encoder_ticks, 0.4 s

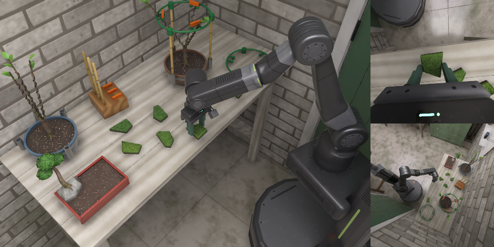R joints -63 37 78 0 65 46, 356 439 67, 0 0 -100, -30 96 0, 50. Torso joints 335. Base. Camera -382 863 1062, 59 -30 -75, -48 -88 -2
1331,2470,2934,2049,2787,2569,50,335,0,0,2048

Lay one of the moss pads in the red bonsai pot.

1273,2484,2887,2046,2823,2304,47,335,0,0,2048
